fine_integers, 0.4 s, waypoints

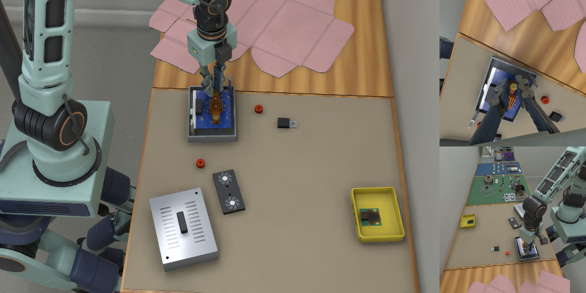R 338 224 61, 0 0 -100, 75 66 0, 15. Base. Camera 417 -712 1176, -4 56 -82, 100 6 -1
33783,22448,6144,13021,28562,-3,1527,0,0,0

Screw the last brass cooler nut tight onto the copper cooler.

34431,22601,6140,24212,19989,-16,0,-15,2,0
